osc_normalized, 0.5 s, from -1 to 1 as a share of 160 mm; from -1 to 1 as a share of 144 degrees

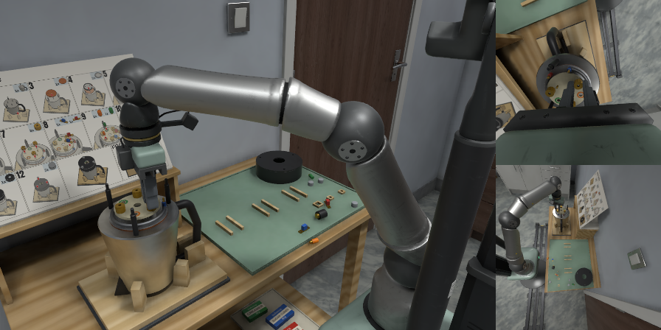R 352 441 236, 0 0 -100, -98 19 0, 16. Base. Camera -248 683 620, 70 -56 -45, -62 -78 0

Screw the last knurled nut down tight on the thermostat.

[0.000, 0.000, 0.000, 0.000, 0.000, 0.002, 0.43, 0.000, 0.000, 0.000]
